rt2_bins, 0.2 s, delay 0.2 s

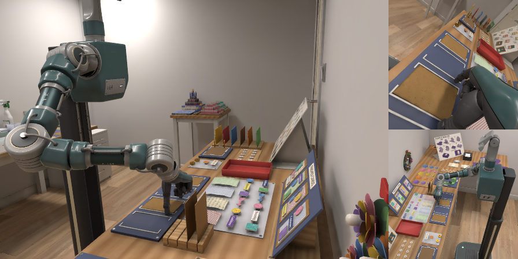R 417 -187 17, -4 5 -100, 5 100 5, 60, tips 15 -4 124, 15 98 125, 7 43 74, -10 40 66, -21 39 59. Base. Camera 740 -919 420, -31 93 -21, 95 31 -4

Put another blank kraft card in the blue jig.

0 128 131 128 128 128 128 97 128 128 128 128 128 128 128 128 128 128 128 128 128 128 128 128 128 128
